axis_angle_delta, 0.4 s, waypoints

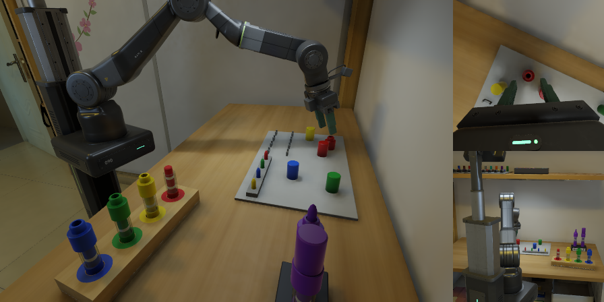R 751 352 85, 23 24 -94, 72 -69 0, 50. Base. Camera 934 -409 370, -55 71 -44, 81 59 -5

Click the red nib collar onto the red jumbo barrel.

position: 1.2 1.2 -5.7; rotation: 0.83 -0.32 0.45 0.4
base: 0.0 0.0 0.0
